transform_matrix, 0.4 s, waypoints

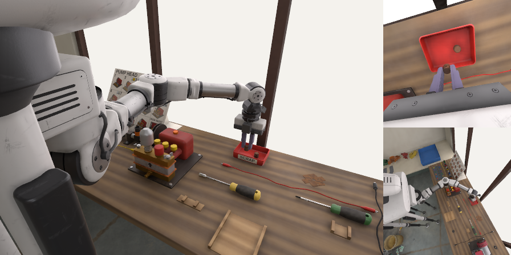R 841 -156 69, 0 0 -100, -3 -100 0, 17. Base. Camera 51 -349 567, 77 44 -47, 49 -87 0
matrix: 1.000 -0.028 -0.002 0.841 -0.028 -1.000 0.002 -0.156 -0.002 -0.002 -1.000 0.069; gripper: 0.017
base: 0.000 0.000 0.000

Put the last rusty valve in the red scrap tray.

matrix: 1.000 -0.028 0.005 0.875 -0.028 -1.000 0.004 -0.147 0.005 -0.005 -1.000 0.030; gripper: 0.010
